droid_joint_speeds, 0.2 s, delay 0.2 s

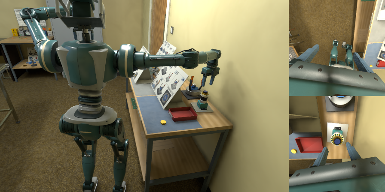R joints 49 102 -60 63 -78 85 115, 251 -731 203, 1 0 -100, 47 -89 0, 58. L joints 138 40 -108 104 -52 97 -120, 382 167 420, 0 0 -100, 0 -100 0, 110. Torso joints 423. Base. Camera -822 -365 684, 87 6 -50, 8 -100 3

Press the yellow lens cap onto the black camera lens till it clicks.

[0.00, 0.01, -0.01, 0.01, 0.01, 0.00, 0.00, 0.47, 0.00, 0.01, 0.00, 0.01, 0.00, 0.00, 0.00, 0.00, 0.000, -0.003, 0.003, -0.01]
